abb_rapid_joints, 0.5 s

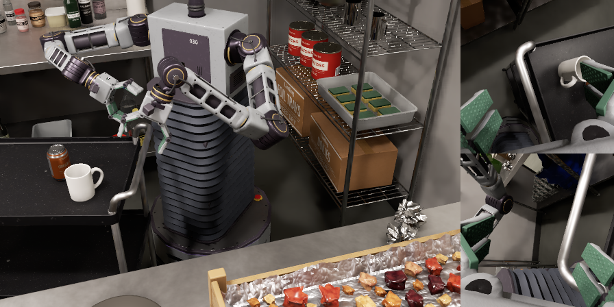R joints 77 57 -74 120 -49 51 -150, 443 -1 134, -15 87 -47, 22 -43 -88, 112. L joints 58 35 -28 103 62 -103 73, 642 188 159, 41 -30 -86, 41 -79 46, 112. Torso joints 257. Camera 1596 1050 951, -72 -42 -55, -49 87 -2
T_ROB_R: MoveAbsJ [76.8,56.8,-73.8,119.5,-49.5,51.5,-149.9], vmax, fine, tool0;
T_ROB_R: g_MoveTo 112.0;
T_ROB_L: MoveAbsJ [57.7,34.7,-28.3,103.1,62.0,-103.0,72.7], vmax, fine, tool0;
T_ROB_L: g_MoveTo 112.0;
Set_torso [257.5];

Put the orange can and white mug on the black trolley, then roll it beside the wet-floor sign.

T_ROB_R: MoveAbsJ [77.9,56.7,-72.9,119.3,-48.6,52.5,-148.9], vmax, fine, tool0;
T_ROB_L: MoveAbsJ [61.0,35.8,-30.2,102.2,64.5,-103.0,73.7], vmax, fine, tool0;
